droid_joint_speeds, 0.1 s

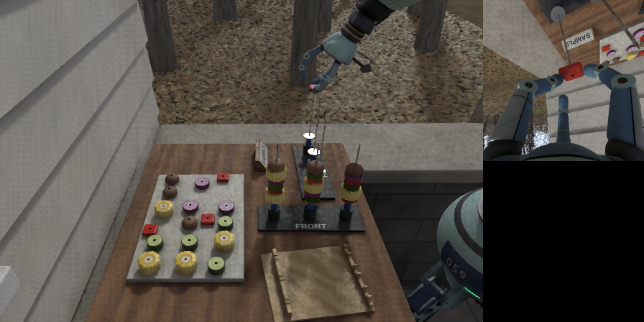R joints 85 17 103 49 50 -124, 154 -527 242, 46 -26 -85, 88 26 39, 43, tips 0 -9 146, 36 21 147, -33 19 147. Torso joints 211. Base. Camera 724 313 656, -31 -76 -57, -92 38 -1

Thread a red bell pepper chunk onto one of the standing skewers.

[-0.03, 0.11, 0.12, 0.15, -0.17, -0.20, 0.71, 0.000, 0.000, 0.000, 0.000, 0.000, 0.000, 0.000, 0.000, 0.000, 0.000, 0.000, 0.000, 0.00]
